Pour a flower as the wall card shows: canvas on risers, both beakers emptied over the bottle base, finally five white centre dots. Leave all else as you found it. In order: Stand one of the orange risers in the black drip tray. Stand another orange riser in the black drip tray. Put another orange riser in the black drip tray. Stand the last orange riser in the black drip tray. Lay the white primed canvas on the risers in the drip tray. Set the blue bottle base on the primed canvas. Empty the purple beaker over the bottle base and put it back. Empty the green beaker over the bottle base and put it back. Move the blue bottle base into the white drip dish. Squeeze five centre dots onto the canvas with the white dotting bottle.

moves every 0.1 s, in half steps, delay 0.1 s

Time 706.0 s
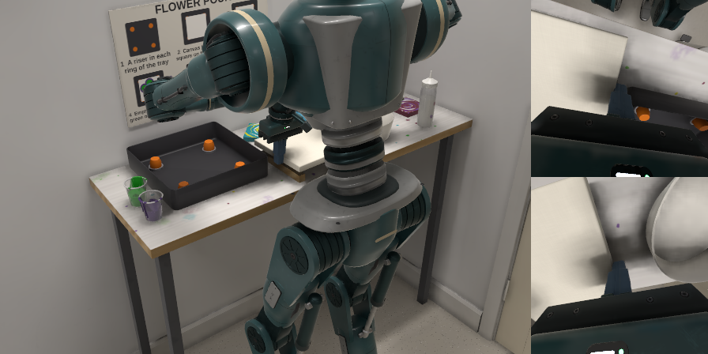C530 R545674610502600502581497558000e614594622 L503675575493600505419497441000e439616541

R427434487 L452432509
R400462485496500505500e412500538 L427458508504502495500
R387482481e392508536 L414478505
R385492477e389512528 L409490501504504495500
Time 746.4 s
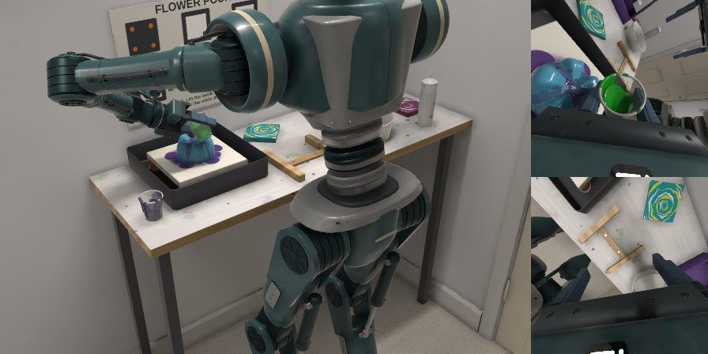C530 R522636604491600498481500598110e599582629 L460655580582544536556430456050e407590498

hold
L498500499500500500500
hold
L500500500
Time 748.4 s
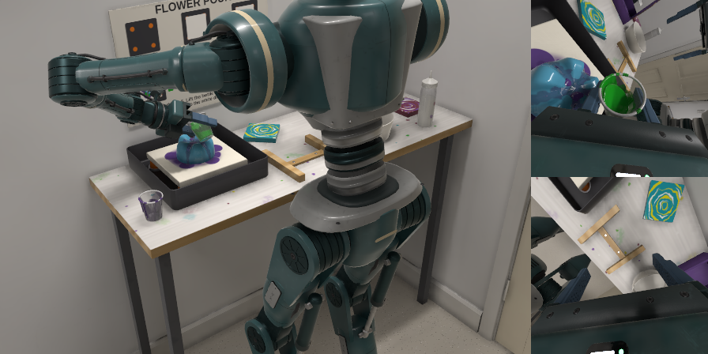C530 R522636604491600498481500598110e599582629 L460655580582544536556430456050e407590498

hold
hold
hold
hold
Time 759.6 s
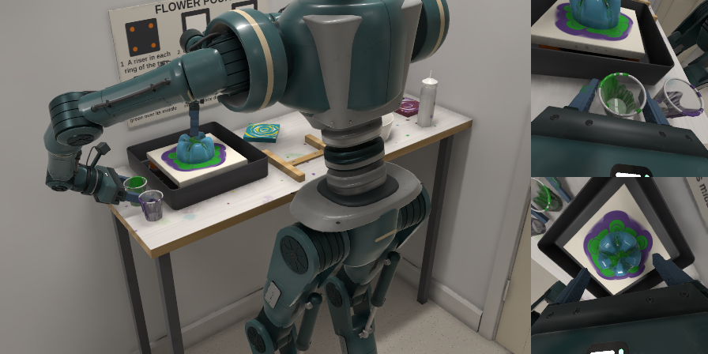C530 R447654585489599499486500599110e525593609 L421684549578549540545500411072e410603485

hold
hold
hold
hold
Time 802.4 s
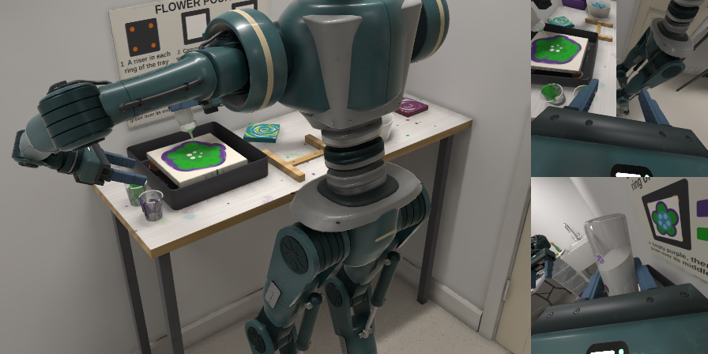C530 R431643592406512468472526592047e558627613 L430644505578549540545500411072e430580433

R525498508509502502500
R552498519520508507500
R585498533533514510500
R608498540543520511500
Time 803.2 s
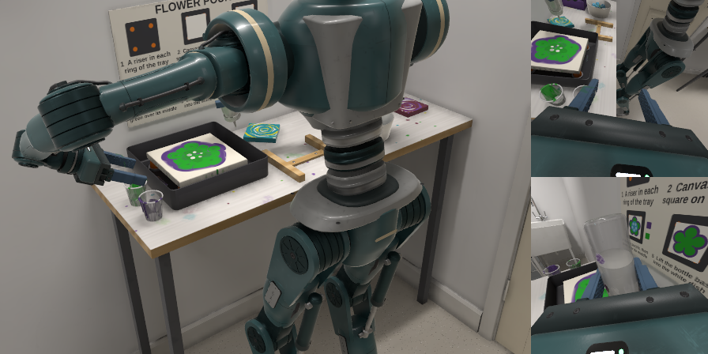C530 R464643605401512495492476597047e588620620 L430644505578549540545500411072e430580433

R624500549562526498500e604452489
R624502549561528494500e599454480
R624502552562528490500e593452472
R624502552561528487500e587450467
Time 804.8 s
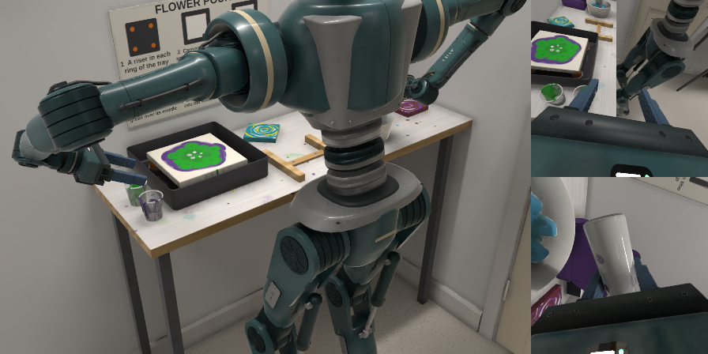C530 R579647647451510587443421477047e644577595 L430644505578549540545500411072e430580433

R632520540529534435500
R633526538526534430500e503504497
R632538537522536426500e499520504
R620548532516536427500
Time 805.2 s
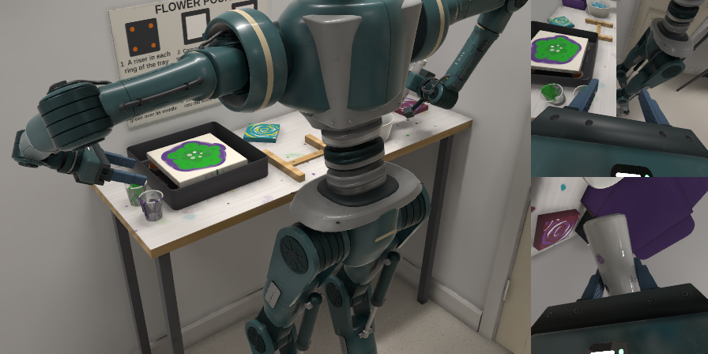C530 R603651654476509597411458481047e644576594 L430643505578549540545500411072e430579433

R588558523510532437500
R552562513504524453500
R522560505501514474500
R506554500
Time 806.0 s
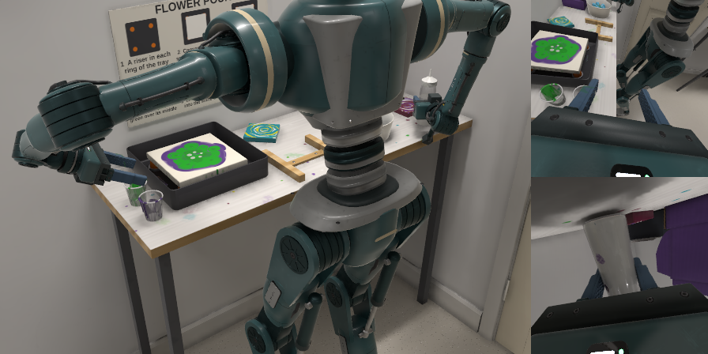C530 R620671659501508600400500501047e638593602 L430644505578549540545500411072e430579433

R498500499
hold
hold
hold
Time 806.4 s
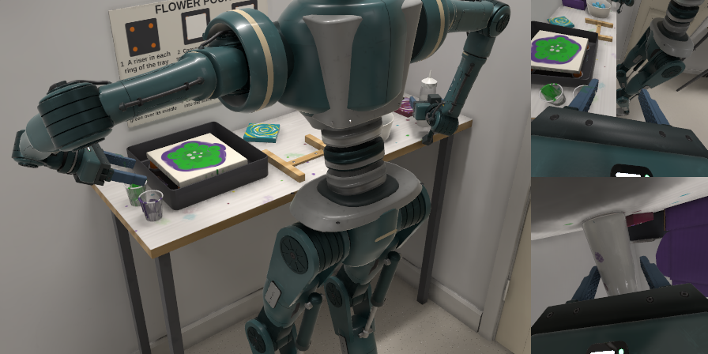C530 R620671658501508600400500501070e638593602 L430644505578549540545500411072e430579433

hold
hold
hold
hold
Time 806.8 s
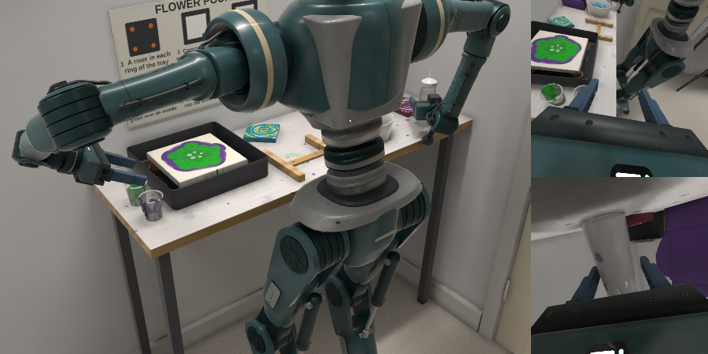C530 R620671658501508600400500501070e638593602 L430644505578549540545500411072e430579433

hold
R502502501
hold
hold
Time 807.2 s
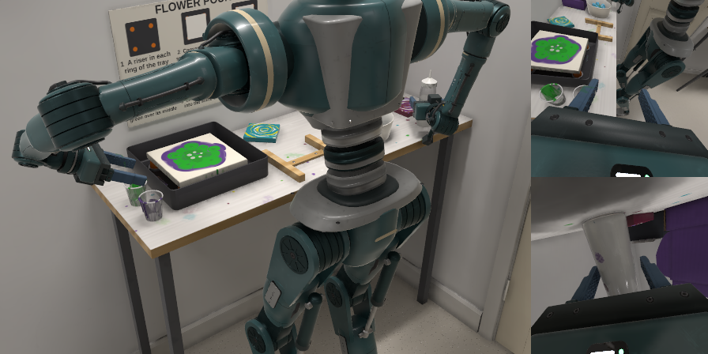C530 R620671659501508600400500501070e638593602 L430644505578549540545500411072e430579433

hold
R500494479
R499486455
R500476426
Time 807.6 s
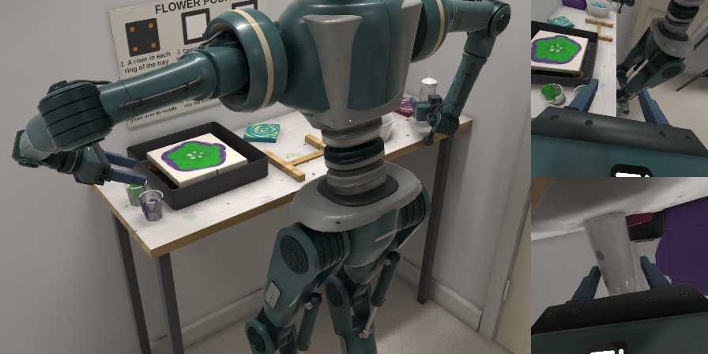C530 R620670654501509600400500501070e638592601 L430644505578549540545500411072e430579433

R499466409
R498444414
R498422432502500501500
R497406463
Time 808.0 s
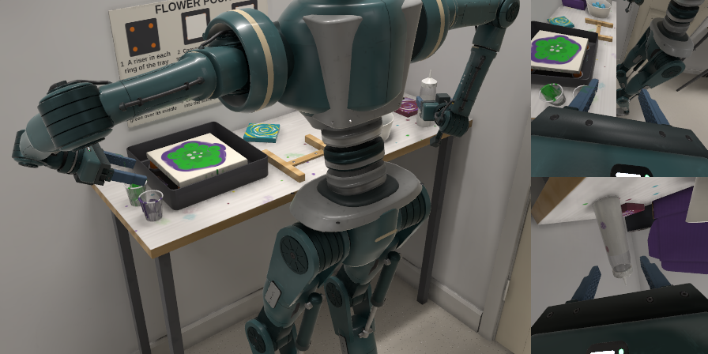C530 R620661638501509600400500501070e641588599 L430644505578549540545500411072e430580433

R496400489
R496416505e515420458
R498442506
R499470504
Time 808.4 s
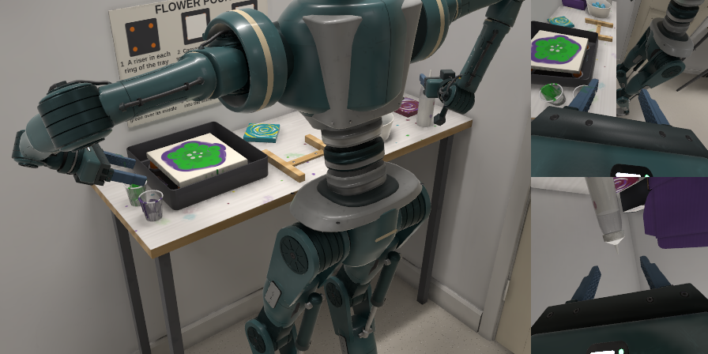C530 R619643635501508600400500501070e645570591 L430644505578549540545500411072e430580433

hold
hold
hold
hold
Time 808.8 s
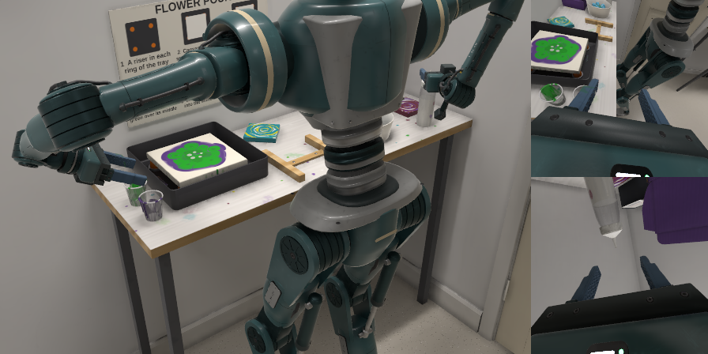C530 R619640636500508600400500500070e646566589 L430644505578549540545500411072e430580433

hold
hold
hold
hold
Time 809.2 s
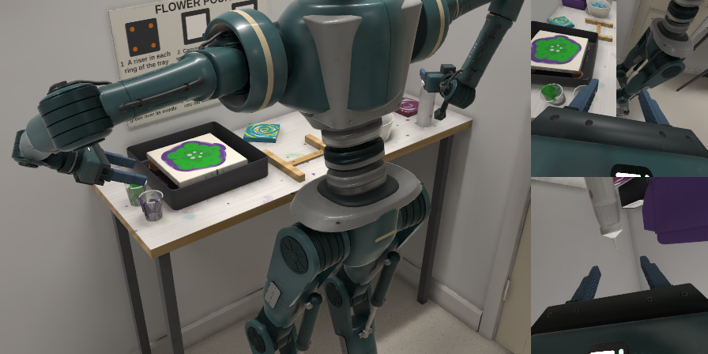C530 R619640636500508600400500500070e646566589 L430644505578549540545500411072e430580433

hold
hold
hold
hold
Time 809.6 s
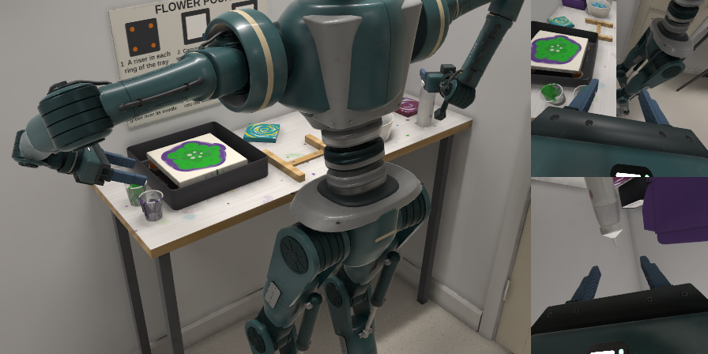C530 R619640636500508600400500500070e646566589 L430644505578549540545500411072e430580433

hold
hold
hold
hold
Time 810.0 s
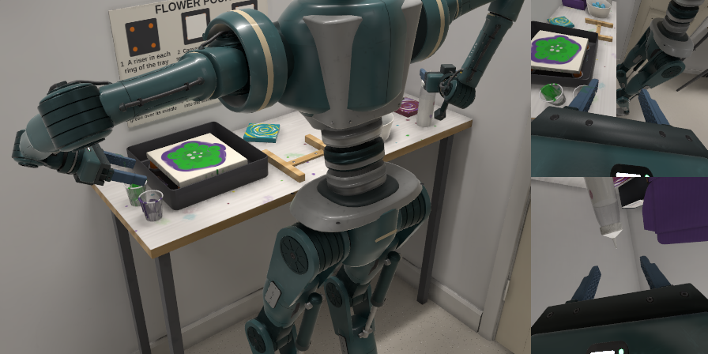C530 R619640636500508600400500500070e646566589 L430644505578549540545500411072e430580433

done
